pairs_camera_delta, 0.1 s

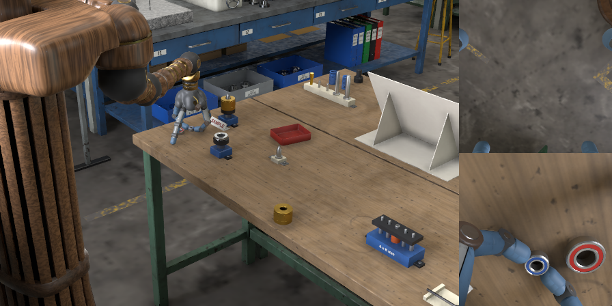R -150 -91 2556, 0 89 46, -89 -21 41, 24, tips 0 -22 162, 137 0 164, 0 22 162, -137 0 164. L -718 -333 2395, 10 82 56, 52 43 -74, 195, tips 0 110 179, 110 0 179, 0 -110 179, -110 0 179. Base. Camera 1094, 0 -89 -46

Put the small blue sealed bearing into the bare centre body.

R: position x=+0 y=-2 z=-1 rotation rx=-0.1 ry=+0.0 rz=+0.0 grip=-15 thumb thumb_x=+0 thumb_y=+2 thumb_z=-1 index index_x=-7 index_y=+0 index_z=+5 middle middle_x=+0 middle_y=-3 middle_z=-2 ring ring_x=+7 ring_y=+0 ring_z=+5 | L: position x=+0 y=+0 z=+0 | base forward=+0 left=+0 turn_left=+0.0
